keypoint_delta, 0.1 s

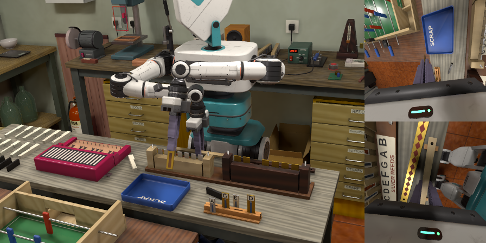R 5 889 1655, 0 100 0, 41 0 91, 19. L -88 697 1341, -18 91 -37, 40 41 82, 3. Base. Camera 906, -3 41 91, 100 8 0

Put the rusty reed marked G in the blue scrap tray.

R500500500508499518492500483 L488549498496495492500498499 B500500500
